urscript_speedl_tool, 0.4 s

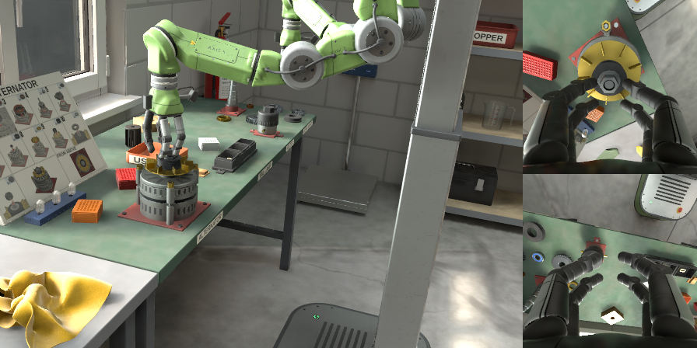R 118 372 1955, 0 100 0, -9 0 -100, 23, tips 18 -19 146, 18 20 147, -18 19 146, -18 -19 147. L -197 447 1290, 1 100 1, 60 0 -80, 34, tips 18 25 146, 18 -25 146, -18 -25 147, -18 25 147. Base. Camera 614, 3 36 93, 100 -8 0

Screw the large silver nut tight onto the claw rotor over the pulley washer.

speedl(in_tool([0.000, 0.000, 0.000, 0.00, 0.00, 0.00]), a=5) # right
rq_move(208) # right
set_thumb([0.000, 0.000, 0.000]) # right
set_index([0.000, 0.000, 0.000]) # right
set_middle([0.000, 0.000, 0.000]) # right
set_ring([0.000, 0.000, 0.000]) # right
speedl(in_tool([0.015, 0.030, 0.000, 0.01, 0.00, -2.10]), a=5) # left
rq_move(186) # left
set_thumb([0.000, 0.000, 0.000]) # left
set_index([0.000, 0.000, 0.000]) # left
set_middle([0.000, 0.000, 0.000]) # left
set_ring([0.000, 0.000, 0.000]) # left
set_base([0.000, 0.000, 0.000])
